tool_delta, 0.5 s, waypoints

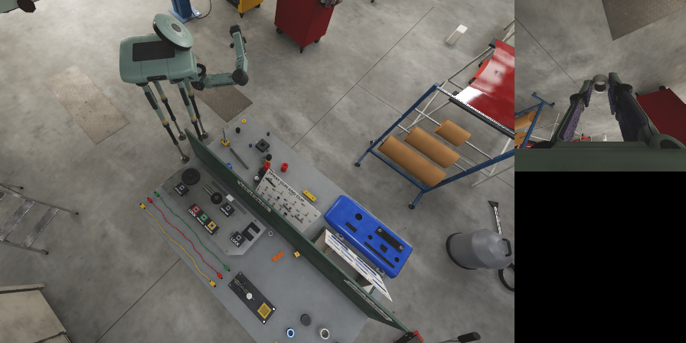R -47 1368 1658, 23 95 22, -39 -11 92, 27. Base. Camera 1581, 4 92 39, 100 -5 0

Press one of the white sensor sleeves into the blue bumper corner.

R499500501500500500492 B630576492
